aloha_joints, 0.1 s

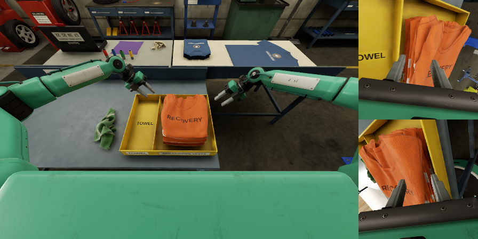R joints 90 55 -109 95 -55 51 -149, 600 -236 981, 0 60 -80, -17 -78 -60, 50. L joints 79 47 -88 90 111 -62 34, 636 173 1009, 0 -57 -82, -1 -82 57, 51. Torso joints 717. Base. Head 0 56. Camera 127 0 1496, 56 0 -83, 0 -100 0
[1.377, 0.826, -1.530, 1.577, 1.934, -1.077, 0.594, 0.46, 1.575, 0.967, -1.909, 1.654, -0.960, 0.890, -2.604, 0.45, 0.717, 0.000, 0.000, 0.000, 0.001, 0.976]

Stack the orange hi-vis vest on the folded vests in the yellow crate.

[1.377, 0.826, -1.530, 1.577, 1.934, -1.078, 0.594, 0.46, 1.473, 0.978, -1.830, 1.584, -0.839, 0.889, -2.774, 0.45, 0.717, 0.000, 0.000, 0.000, 0.001, 0.976]
